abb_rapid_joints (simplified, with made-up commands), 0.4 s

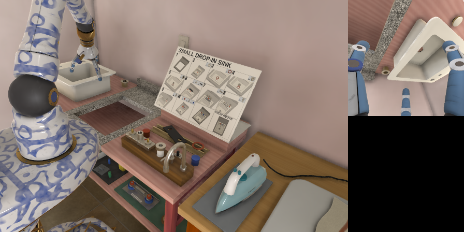R joints -32 32 8 95 6 32 -53, 495 379 912, 19 32 -93, 3 94 33, 142, tips 0 -82 147, 71 41 147, -71 41 147. Torso joints 489. Base. Camera -188 -612 1340, 71 48 -51, 59 -80 6
MoveAbsJ [-31.6,32.5,8.3,95.3,6.0,32.2,-53.2], v10, fine, tool0;
g_MoveTo 142.1;
Set_thumb [0.0,-81.9,146.7];
Set_index [70.8,40.8,146.7];
Set_middle [-70.8,40.8,146.7];
Set_torso [488.5];
Set_base [0.0,0.0,0.0];

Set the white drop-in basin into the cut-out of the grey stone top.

MoveAbsJ [-31.7,39.6,8.0,81.9,5.3,43.7,-52.9], v150, fine, tool0;
g_MoveTo 124.2;
Set_thumb [0.0,-69.5,146.8];
Set_index [60.1,34.4,146.8];
Set_middle [-60.1,34.4,146.8];
